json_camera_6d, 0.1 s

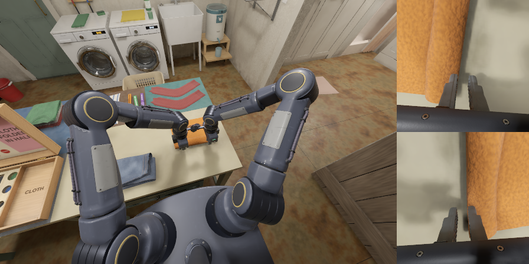R 60 52 810, 0 56 83, -28 -80 54, 16. L -85 79 792, 0 56 83, 28 80 -53, 16. Base. Head -16 56. Camera 1556, 0 -56 -83
{"right": {"position": [0.060, 0.052, 0.810], "rotation": [-0.961, 0.229, -0.153, -0.275, -0.796, 0.539], "gripper": 0.016}, "left": {"position": [-0.085, 0.079, 0.792], "rotation": [0.961, -0.232, 0.153, 0.278, 0.798, -0.535], "gripper": 0.016}, "base": [0.000, 0.000, 0.000], "head": [-0.282, 0.971]}

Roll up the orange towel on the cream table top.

{"right": {"position": [0.060, 0.051, 0.811], "rotation": [-0.961, 0.229, -0.153, -0.275, -0.796, 0.539], "gripper": 0.016}, "left": {"position": [-0.084, 0.077, 0.790], "rotation": [0.961, -0.232, 0.153, 0.278, 0.798, -0.535], "gripper": 0.016}, "base": [0.000, 0.000, 0.000], "head": [-0.282, 0.971]}
